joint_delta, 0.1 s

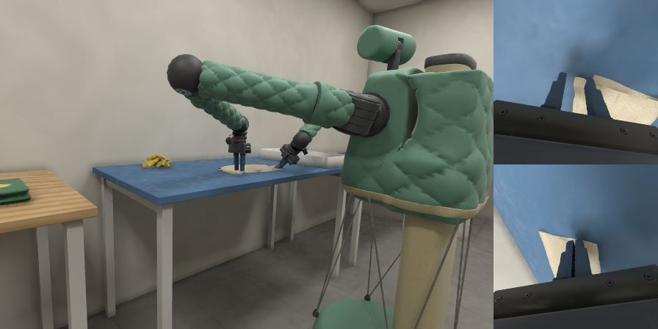R joints 109 31 -126 135 41 -80 30, 638 -83 822, 68 -9 -73, -73 4 -68, 2. L joints 109 55 -118 124 -86 75 -24, 620 246 834, -5 0 -100, 100 1 -5, 30. Torso joints 544. Base. Camera -354 1129 1040, 72 -68 -14, -69 -73 4

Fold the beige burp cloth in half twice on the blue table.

R500500500500500500500501 L493484507476507500492500 B500500500
